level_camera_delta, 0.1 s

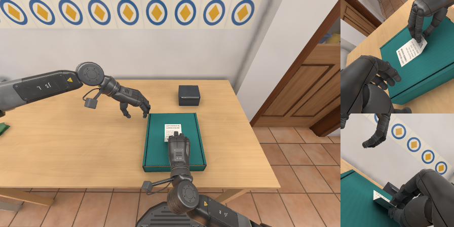R 13 485 285, -2 68 74, -3 -74 68, 0, tips 15 39 124, 21 51 125, 4 51 125, -13 48 121, -28 49 109. L -140 418 363, 0 100 5, -100 0 -9, 49, tips 16 -15 125, 21 -79 126, 4 -79 126, -13 -79 122, -27 -81 110. Base. Head 0 46. Camera 574, 0 75 66, 100 0 0

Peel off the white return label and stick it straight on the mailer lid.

R500501501500500500500t501511496i499493497m500497499r501497498l500500500 L519503499499499499491t500497500i500502500m500501500r500505500l500506499 B500500500
